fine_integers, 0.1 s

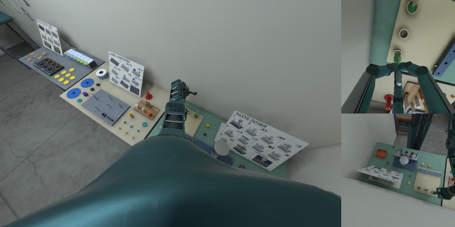R 634 -169 131, 0 0 -100, -62 79 0, 4, tips 0 -9 151, 8 5 152, -10 6 152. Base. Camera 96 -8 902, 48 -6 -87, -12 -99 0
63378,-16902,13115,10220,-29680,-5,414,0,-947,15120,843,487,15238,-1031,595,15205,0,0,0

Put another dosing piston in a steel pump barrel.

61350,-17054,14104,9831,-29810,-7,0,0,212,14451,-953,-532,14036,690,-459,14065,1,3,3
